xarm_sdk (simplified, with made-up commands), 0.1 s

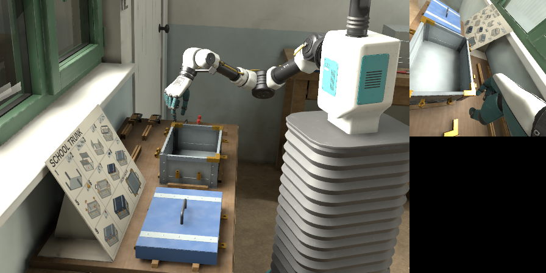R 483 -365 161, 0 -2 -100, 80 60 -1, 19, tips 15 23 124, 15 71 126, 6 43 74, -10 40 66, -22 39 60. Base. Camera 876 1268 765, -27 -88 -38, -96 28 4
arm.set_servo_cartesian([483.0, -365.3, 161.3, -179.5, 0.8, 127.0])
arm.set_gripper_position(169)
arm.move_thumb(14.6, 22.8, 124.2)
arm.move_index(15.0, 70.5, 125.6)
arm.move_middle(6.4, 43.4, 74.0)
arm.move_ring(-10.2, 40.1, 66.5)
arm.move_little(-21.7, 38.7, 59.9)
base.move(0.0, 0.0, 0.0)

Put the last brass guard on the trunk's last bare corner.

arm.set_servo_cartesian([479.9, -374.7, 156.3, -178.8, 1.0, 116.4])
arm.set_gripper_position(171)
arm.move_thumb(14.7, 22.7, 124.2)
arm.move_index(14.8, 70.2, 125.5)
arm.move_middle(6.4, 43.3, 74.1)
arm.move_ring(-10.3, 39.8, 65.7)
arm.move_little(-21.5, 38.7, 60.0)
